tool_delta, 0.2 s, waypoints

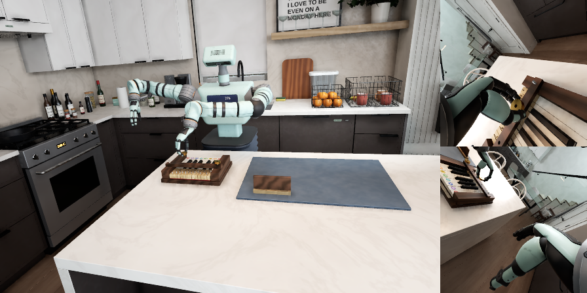R -471 329 1462, 0 100 0, -4 0 -100, 81, tips 13 -10 103, 20 89 104, 5 90 105. L -199 423 1187, -1 100 3, 53 -2 84, 20, tips 13 -23 104, 20 -55 105, 5 -57 105. Base. Camera 1450, -3 33 95, 100 8 0

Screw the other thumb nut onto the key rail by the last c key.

R500500500t500500499i500500500m500500500 L534474501501500506485t501489497i499505499m500506498 B500500500
